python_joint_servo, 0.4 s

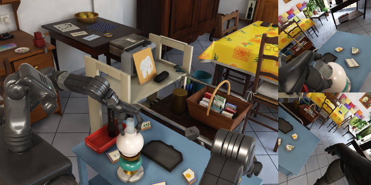R joints 53 114 -14 106 112 -77 9, 361 -483 361, 0 0 -100, 100 0 0, 96, tips 15 -12 123, 21 106 124, 4 106 125, -13 107 122, -28 104 102. L joints 106 26 -77 112 73 -76 66, 459 -43 236, -8 -17 -98, -89 45 0, 42, tips 15 -17 124, 24 -74 126, 6 -74 125, -10 -43 56, -22 -42 51. Torso joints 179. Base. Camera -165 -614 919, 65 55 -51, 65 -76 2
right.servo_j([0.918, 1.997, -0.249, 1.847, 1.954, -1.339, 0.154])
right.gripper.move(0.096)
right.move_thumb(0.015, -0.012, 0.123)
right.move_index(0.021, 0.106, 0.124)
right.move_middle(0.004, 0.106, 0.125)
right.move_ring(-0.013, 0.107, 0.122)
right.move_little(-0.028, 0.104, 0.102)
left.servo_j([1.847, 0.447, -1.347, 1.960, 1.268, -1.321, 1.156])
left.gripper.move(0.042)
left.move_thumb(0.015, -0.017, 0.124)
left.move_index(0.024, -0.074, 0.126)
left.move_middle(0.006, -0.074, 0.125)
left.move_ring(-0.010, -0.043, 0.056)
left.move_little(-0.022, -0.042, 0.051)
torso.move(0.179)
base.move(0.000, 0.000, 0.000)

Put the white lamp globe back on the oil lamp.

right.servo_j([0.918, 1.998, -0.250, 1.847, 1.954, -1.339, 0.154])
left.servo_j([1.821, 0.462, -1.348, 1.972, 1.248, -1.292, 1.156])
left.gripper.move(0.027)
left.move_thumb(0.016, -0.039, 0.119)
left.move_index(0.023, -0.062, 0.123)
left.move_middle(0.006, -0.063, 0.122)
left.move_ring(-0.010, -0.042, 0.056)
left.move_little(-0.021, -0.041, 0.052)
